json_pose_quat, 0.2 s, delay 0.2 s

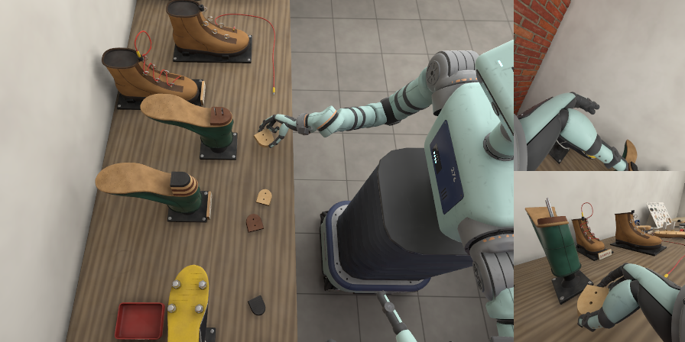R 518 -201 69, 66 42 -62, 54 -84 0, 33, tips 13 7 105, 13 69 105, 6 37 55. L 398 333 509, 63 -75 -18, -76 -65 2, 81, tips 13 10 103, 18 -89 104, 3 -89 105. Camera 542 336 1052, 0 -39 -92, -100 -1 0
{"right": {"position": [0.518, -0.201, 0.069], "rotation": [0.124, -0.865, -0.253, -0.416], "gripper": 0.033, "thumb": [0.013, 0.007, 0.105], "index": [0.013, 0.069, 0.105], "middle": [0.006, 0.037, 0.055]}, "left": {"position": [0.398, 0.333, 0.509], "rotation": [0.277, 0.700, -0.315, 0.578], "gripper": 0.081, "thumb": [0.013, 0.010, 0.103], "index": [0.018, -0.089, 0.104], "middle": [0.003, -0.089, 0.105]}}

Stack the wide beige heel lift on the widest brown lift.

{"right": {"position": [0.526, -0.205, 0.143], "rotation": [0.181, -0.821, -0.374, -0.392], "gripper": 0.018, "thumb": [0.014, 0.019, 0.105], "index": [0.014, 0.057, 0.104], "middle": [0.006, 0.038, 0.053]}}
